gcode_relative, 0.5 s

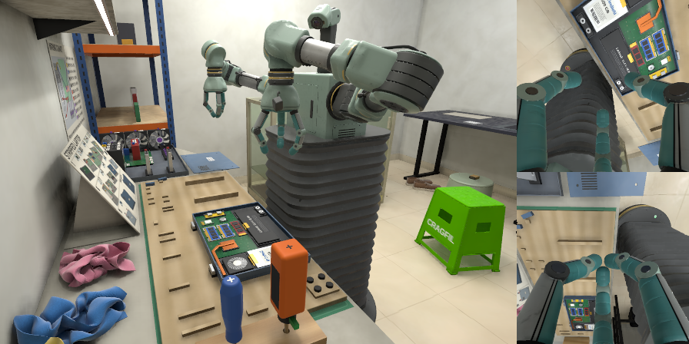R 351 -286 277, 0 0 -100, -87 49 0, 5, tips 0 -10 147, 9 5 147, -10 6 147. L 351 294 276, 0 0 -100, 100 -1 0, 59, tips 0 38 146, 32 -19 147, -32 -19 147. Base. Camera 681 942 467, -37 -87 -33, -92 39 0

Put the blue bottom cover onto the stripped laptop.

T1 G91 G1 X-0.4 Y-1.1 Z-0.2 A0.1 B0.0 C0.0 S6.2
T2 G91 G1 X-0.4 Y-1.1 Z0.4 A0.1 B0.0 C0.0 S59.7
M100 (base) -15.4 -145.9 0.0
